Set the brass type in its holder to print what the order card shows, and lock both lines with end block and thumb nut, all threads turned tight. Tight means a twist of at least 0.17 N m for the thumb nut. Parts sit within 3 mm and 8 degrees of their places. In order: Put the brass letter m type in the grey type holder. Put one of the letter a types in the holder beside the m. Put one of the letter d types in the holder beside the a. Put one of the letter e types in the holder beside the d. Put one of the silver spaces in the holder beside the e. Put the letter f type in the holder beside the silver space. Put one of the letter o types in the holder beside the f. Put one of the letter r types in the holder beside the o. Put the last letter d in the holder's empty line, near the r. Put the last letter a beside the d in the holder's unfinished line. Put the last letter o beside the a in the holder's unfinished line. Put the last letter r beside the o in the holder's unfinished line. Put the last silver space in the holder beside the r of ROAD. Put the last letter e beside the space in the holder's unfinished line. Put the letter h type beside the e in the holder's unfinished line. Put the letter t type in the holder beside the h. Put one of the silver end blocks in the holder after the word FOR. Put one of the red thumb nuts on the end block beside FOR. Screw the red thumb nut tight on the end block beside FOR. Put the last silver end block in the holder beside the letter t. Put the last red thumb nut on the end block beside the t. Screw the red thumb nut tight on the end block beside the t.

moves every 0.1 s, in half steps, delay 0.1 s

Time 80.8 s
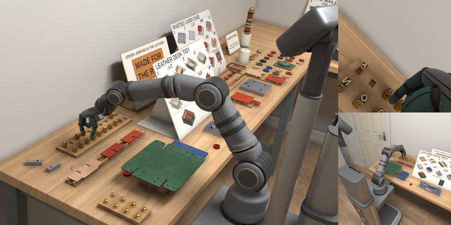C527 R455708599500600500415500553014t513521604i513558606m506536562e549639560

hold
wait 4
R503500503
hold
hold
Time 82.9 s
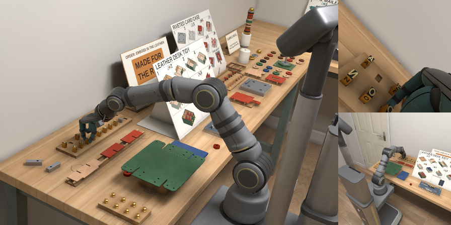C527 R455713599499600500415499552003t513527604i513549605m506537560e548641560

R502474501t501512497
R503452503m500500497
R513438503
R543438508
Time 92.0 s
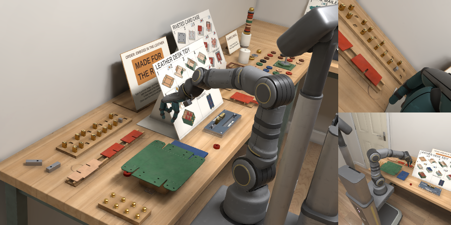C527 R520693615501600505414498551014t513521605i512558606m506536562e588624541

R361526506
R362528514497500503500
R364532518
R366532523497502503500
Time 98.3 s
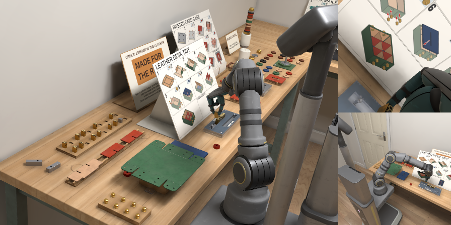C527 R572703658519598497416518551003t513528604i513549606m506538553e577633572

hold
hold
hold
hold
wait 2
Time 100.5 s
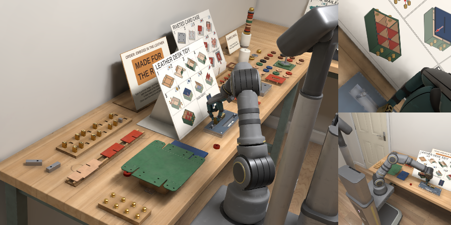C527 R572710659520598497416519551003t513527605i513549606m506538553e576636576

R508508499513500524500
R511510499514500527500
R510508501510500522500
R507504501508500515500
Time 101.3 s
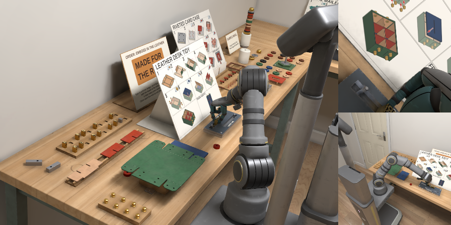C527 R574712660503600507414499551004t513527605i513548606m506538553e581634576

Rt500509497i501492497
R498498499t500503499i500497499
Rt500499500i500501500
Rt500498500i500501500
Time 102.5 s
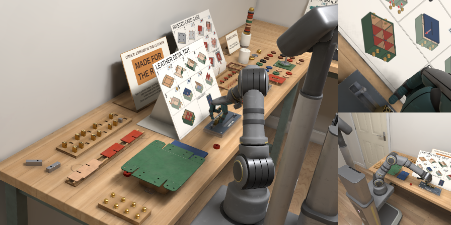C527 R574710660503600507414499551015t513520605i513558606m506537558e581634575

R472448455m500500502
R457452430m500500502
R443456407499500502500
R430460394
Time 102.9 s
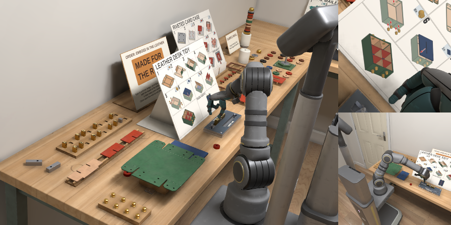C527 R569702652503600507414498552014t513521605i513558606m505536561e581630567

R420462390496498502500m500500501
R411466391
R403470397
R397474405
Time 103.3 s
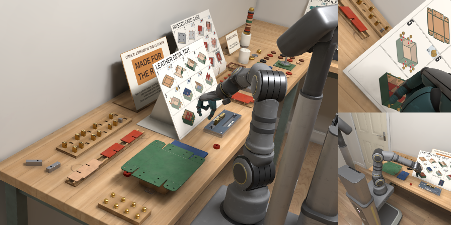C527 R556696635502600506414498551014t513521605i513558606m505536562e586624550

R389478414
R381484423499500502500
R374490435
R368496446497500503500
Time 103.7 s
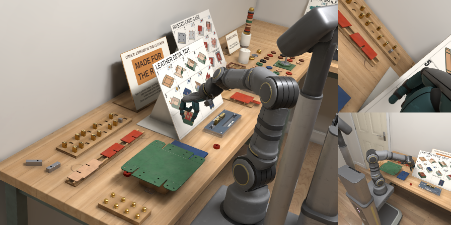C527 R539693621502600506414499551014t513521605i513558606m505536562e591624539

R363502458
R360508468496500502500
R358514476
R357518484497500503500
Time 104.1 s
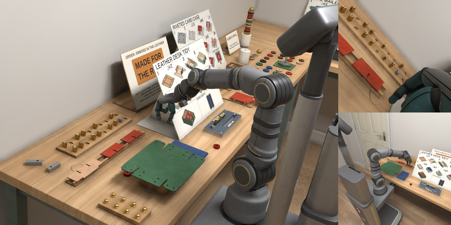C527 R517693614502600505414499551014t513521605i513558606m505536562e587624541

R356520491497500503500
R356522494
R357524499497500503500
R357526502
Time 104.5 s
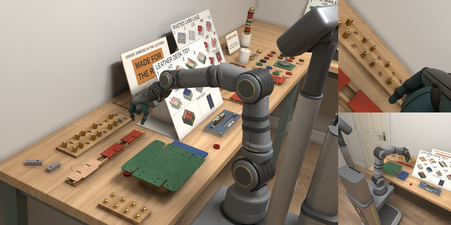C527 R494696612501600503414499551014t513521605i513558606m505536562e576625551

R357526502497502503500
R358528503
R361526503
R368526504500500503500
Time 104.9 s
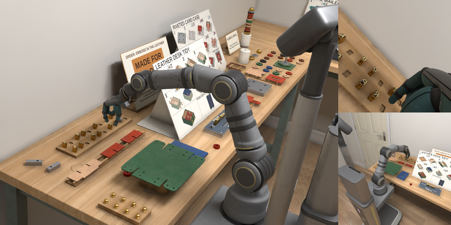C527 R471701612500600501414500552014t513521605i513558606m505536562e561632559

R384526501
R405526501500500503500
R438528502
R465530504
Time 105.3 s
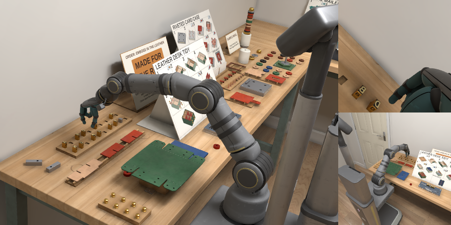C527 R452705612500600501414499552014t513521605i513558606m505536562e546644564

R485522503
hold
R499504502
hold
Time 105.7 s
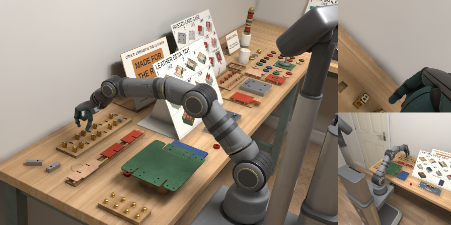C527 R449708612499600501415499552014t513521605i513558606m505536562e542648565

hold
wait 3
R503498503
hold
hold
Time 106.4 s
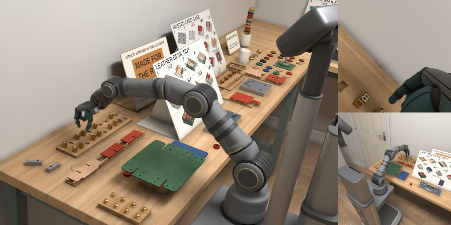C527 R449708612499600501415498552014t513521605i513558606m505536562e542648565

hold
hold
R500516500t500505500i500493500
R500532500
R500532500t499505500i500493500
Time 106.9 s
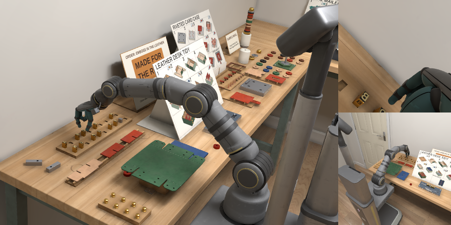C527 R449709612499600501415498552010t513523605i513555606m505536562e542648565

R500522500t499505500i500492500
Rt500505500i501493500
Rt500502499i501495498
Rt501506498i502492497m500500499
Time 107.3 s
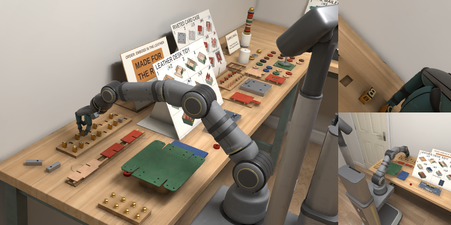C527 R449713612499600501415498552004t513527605i513550607m505536562e541649565

Rt501510496i502489495m500500497
Rt502512496i502488495
R502496501m500500497
R502486501m500500497
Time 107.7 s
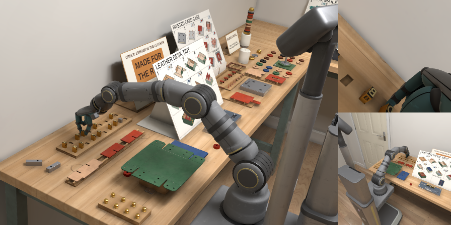C527 R449713612499600501415499552003t513527604i514548606m505537560e541649565

R502472501t501511497i501489496
R506452500
R516438500m500500497
R548438499
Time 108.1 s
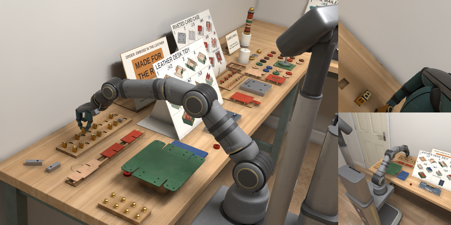C527 R450708612499600501415498552003t513527604i513548606m505537557e542648565

R586450497498500499500
R620464494497502500500m500500498
R639474494498504499500
R644478494498506499500
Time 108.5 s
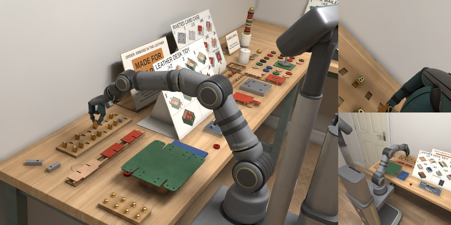C527 R463701612498600501415498552003t513527604i513548606m505537554e551639562

R647480493498506499500m500501499
R647482493
R647482496
R649484500
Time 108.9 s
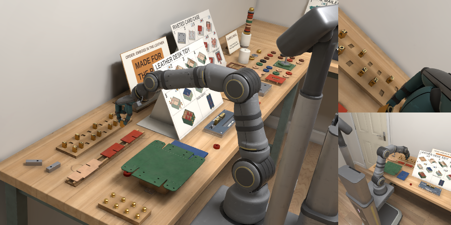C527 R486697611498600500416498555004t513527604i513548606m505538553e569628555

R648484505498500499500
R647488509
R646490516497500500500
R644492525
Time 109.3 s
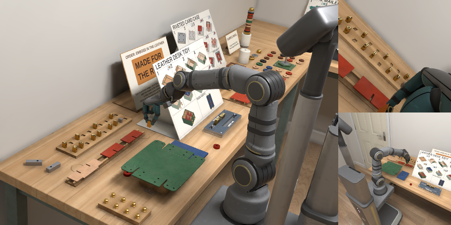C527 R510695611498600500416498555004t513527604i513548606m505538553e583624545

R643494535
R640498545497500500500
R637504555
R632508564
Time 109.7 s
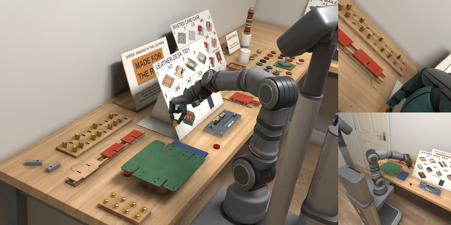C527 R533694616497600499416498555004t513527604i513548605m505538553e590624539

R627512573497500500500
R622514582
R615516590496498499500
R610518596494496492500
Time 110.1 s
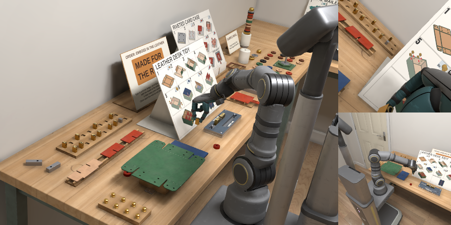C527 R553696628496600498416498555004t513527604i513548606m505538553e589624543

R605522599489494485500
R599522602486494480500
R591524600484496479500
R577522591486498480500
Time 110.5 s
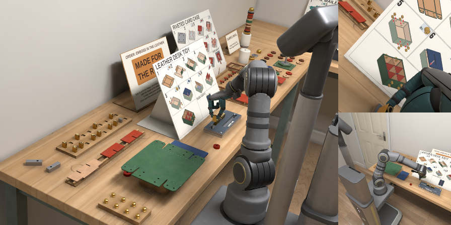C527 R570699644504600491415508552004t513527604i513548606m505538553e583627560

R563524577490500484500
R543524555493500489500
R525526532
R513520516
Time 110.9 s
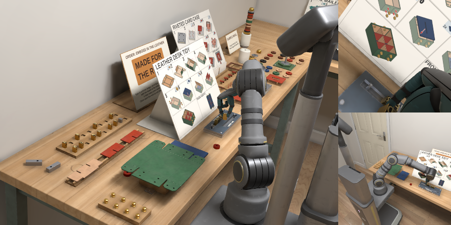C527 R581703655512598485416518551004t513527604i513548606m505538553e580635577

hold
hold
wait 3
R498498499
R497498497
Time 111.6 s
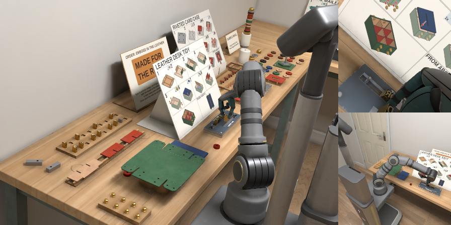C527 R582705657513598485416519551004t513527604i513548606m505538553e580637580

hold
hold
hold
R499510502
R499522502
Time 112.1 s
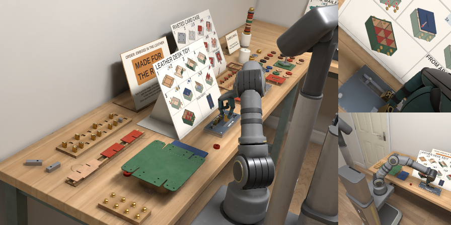C527 R581705656513598485416519551004t513527604i513548606m505538553e580637579

R499528502
R497526500
R496520502
R495514503
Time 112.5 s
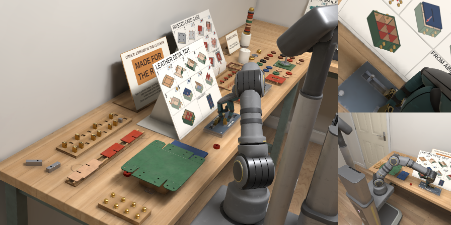C527 R581709657513598485416519550004t513527604i513548606m505538553e580637580

R492508504
R493504502502500501500
R496504499506500508500
R501506496510500516500
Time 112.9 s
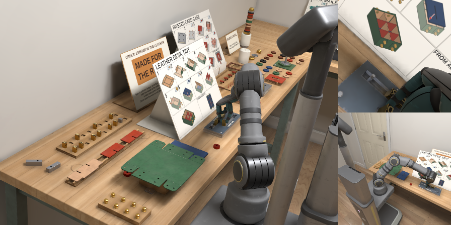C527 R580710657513598485416518551004t513527604i513548605m505538553e580638581

R505506494513500524500
R506508492515500526500
R506504492512500520500
R502504491508500515500
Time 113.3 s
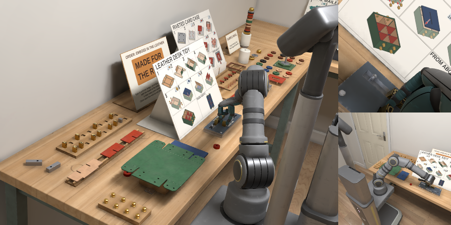C527 R581712656501600492414504551004t513526604i513548605m505538553e582637579

hold
hold
hold
hold
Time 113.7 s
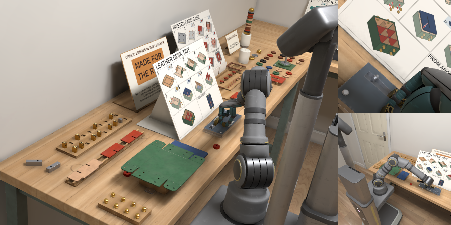C527 R581712655496600495414499551004t513526604i513548605m505538553e584636579

Rt501506498i501495498
R497498500t501500500i500499500
Rt500499500i500501500
Rt500498500i500501500
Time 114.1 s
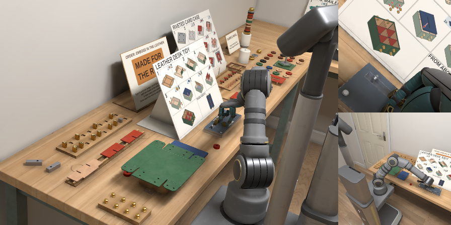C527 R581712655496600495414499551005t513526604i513549606m505538553e584636579

R500498500t500498500i500502500
Rt500497500i500503500
Rt500494500i499508500m500499503
R500498500t500496500m500498504
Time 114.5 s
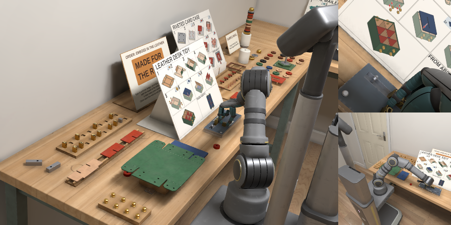C527 R581712655496600495414499551010t513523605i513552606m505538553e584636578

R500490500t500499500m500499506
R498480499
R492464491m500500504
R483452480m500501503
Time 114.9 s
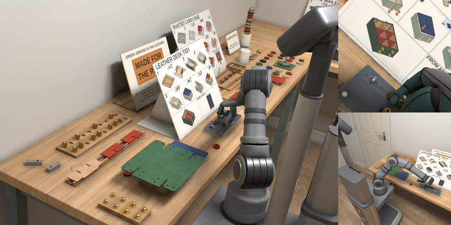C527 R581710655496600495414499551014t513520605i512558606m505536559e584635578

R464452456m500500502
R446458431501500498500m500500502
R426466411
R412470399
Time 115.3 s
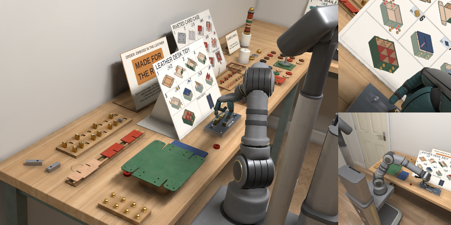C527 R575703648496600496414499552014t513521605i512558606m506536562e584631570

R401476398
R392478398500500500500
R386482406503500500500
R381486412
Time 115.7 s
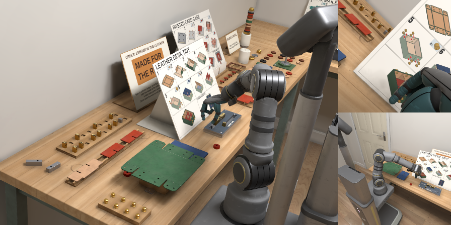C527 R559699632496600496414499552014t513521605i512558606m506536562e586625552

R374490420
R370492427500498500500
R365496433
R364498440
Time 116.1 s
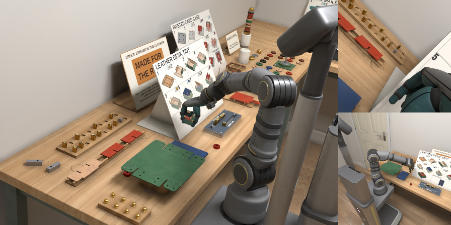C527 R539697619497600498414499552014t513521605i512558606m506536562e590624541

R359502446500500500500
R358504451503500500500
R357506455
R355506458
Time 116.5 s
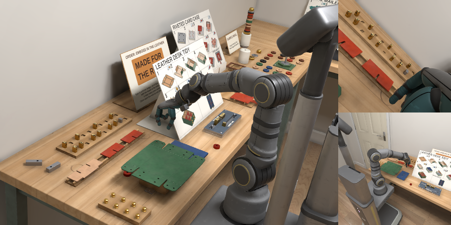C527 R517698610498600498414499551014t513521605i512558606m506536562e587624541

R355508461
R354510463502500501500
R354512465
R354512465
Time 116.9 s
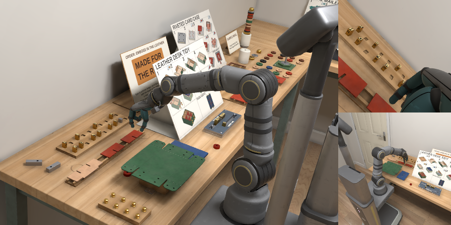C527 R494699604498600499414499551014t513521605i512558606m506536562e578625548

R354514468
R354514468501502498500
R356516469
R357516468
